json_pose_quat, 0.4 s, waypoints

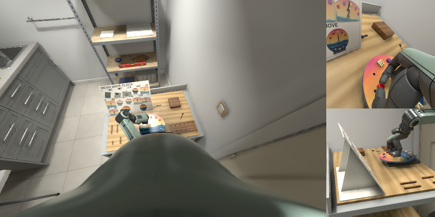R 524 155 73, 1 0 -100, 42 -91 1, 2, tips 22 41 128, 24 70 130, 8 54 76, -13 52 67. Base. Camera 99 -3 968, 53 -2 -85, -4 -100 0
{"arm": {"position": [0.524, 0.155, 0.073], "rotation": [0.003, 0.976, 0.217, 0.002], "gripper": 0.002, "thumb": [0.022, 0.041, 0.128], "index": [0.024, 0.070, 0.130], "middle": [0.008, 0.054, 0.076], "ring": [-0.013, 0.052, 0.067]}, "base": [0.000, 0.000, 0.000]}

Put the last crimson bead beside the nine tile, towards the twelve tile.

{"arm": {"position": [0.523, 0.155, 0.063], "rotation": [0.001, 0.976, 0.216, 0.003], "gripper": 0.000, "thumb": [0.023, 0.048, 0.125], "index": [0.025, 0.062, 0.126], "middle": [0.008, 0.053, 0.077]}}
